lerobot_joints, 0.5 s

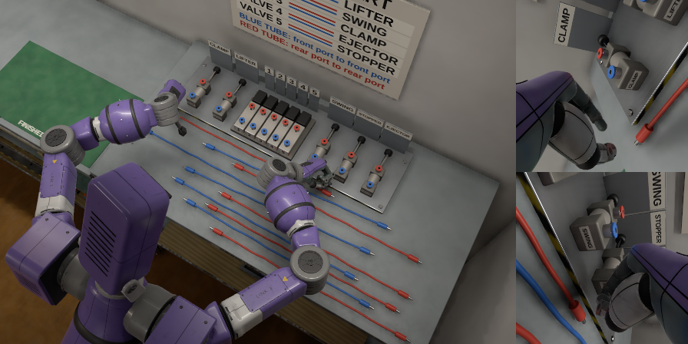R joints 115 33 -94 86 31 -89 43, 654 -248 40, 1 -67 -74, 100 0 2, 0, tips 18 54 114, 16 61 122, 6 44 70, -10 40 63. L joints 109 44 -78 90 31 -87 31, 648 317 75, -1 61 -79, -100 0 1, 9, tips 15 -30 124, 15 -64 125, 6 -43 74, -10 -41 66. Torso joints 359. Base. Camera 13 -446 1482, 36 25 -90, 51 -86 -3
{"right_j1.pos": 114.6, "right_j2.pos": 33.3, "right_j3.pos": -93.9, "right_j4.pos": 86.1, "right_j5.pos": 30.6, "right_j6.pos": -89.0, "right_j7.pos": 43.5, "right_grip.pos": 0, "right_thumb_x.pos": 17.7, "right_thumb_y.pos": 54.2, "right_thumb_z.pos": 114.3, "right_index_x.pos": 15.8, "right_index_y.pos": 61.0, "right_index_z.pos": 122.2, "right_middle_x.pos": 6.0, "right_middle_y.pos": 43.8, "right_middle_z.pos": 70.4, "right_ring_x.pos": -10.2, "right_ring_y.pos": 40.5, "right_ring_z.pos": 62.6, "left_j1.pos": 109.5, "left_j2.pos": 44.3, "left_j3.pos": -77.9, "left_j4.pos": 89.6, "left_j5.pos": 31.4, "left_j6.pos": -87.2, "left_j7.pos": 30.8, "left_grip.pos": 9, "left_thumb_x.pos": 15.1, "left_thumb_y.pos": -29.7, "left_thumb_z.pos": 123.8, "left_index_x.pos": 15.5, "left_index_y.pos": -63.8, "left_index_z.pos": 124.9, "left_middle_x.pos": 6.4, "left_middle_y.pos": -43.1, "left_middle_z.pos": 74.0, "left_ring_x.pos": -9.9, "left_ring_y.pos": -40.6, "left_ring_z.pos": 65.7, "t1.pos": 358.5, "forward.pos": 0.0, "left.pos": 0.0, "turn_left.pos": 0.0}

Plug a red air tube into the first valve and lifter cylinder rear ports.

{"right_j1.pos": 114.8, "right_j2.pos": 33.2, "right_j3.pos": -93.6, "right_j4.pos": 85.5, "right_j5.pos": 31.6, "right_j6.pos": -88.9, "right_j7.pos": 42.5, "right_grip.pos": 13, "right_thumb_x.pos": 14.6, "right_thumb_y.pos": 28.0, "right_thumb_z.pos": 123.9, "right_index_x.pos": 14.9, "right_index_y.pos": 66.1, "right_index_z.pos": 126.2, "right_middle_x.pos": 6.0, "right_middle_y.pos": 43.8, "right_middle_z.pos": 74.4, "right_ring_x.pos": -10.2, "right_ring_y.pos": 40.5, "right_ring_z.pos": 66.5, "left_j1.pos": 107.1, "left_j2.pos": 41.8, "left_j3.pos": -82.0, "left_j4.pos": 86.7, "left_j5.pos": 25.8, "left_j6.pos": -85.5, "left_j7.pos": 33.3, "left_grip.pos": 11, "left_thumb_x.pos": 15.2, "left_thumb_y.pos": -28.4, "left_thumb_z.pos": 124.0, "left_index_x.pos": 15.7, "left_index_y.pos": -65.0, "left_index_z.pos": 125.0, "left_middle_x.pos": 6.3, "left_middle_y.pos": -42.8, "left_middle_z.pos": 74.3, "left_ring_x.pos": -9.9, "left_ring_y.pos": -40.7, "left_ring_z.pos": 65.9, "t1.pos": 359.2, "forward.pos": 0.0, "left.pos": 0.0, "turn_left.pos": 0.0}
